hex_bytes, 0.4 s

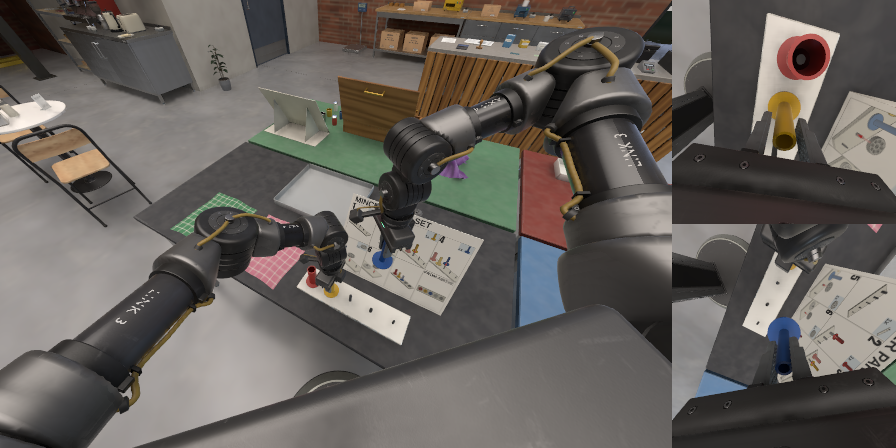R 127 486 317, 1 100 0, -25 0 97, 17. L -15 724 331, 0 100 0, 48 0 88, 34. Base. Head -14 50. Camera 797, 0 77 64, 100 0 0

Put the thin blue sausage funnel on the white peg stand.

800800800800800800E8D80A7FD7A98008008009DD800800800800800
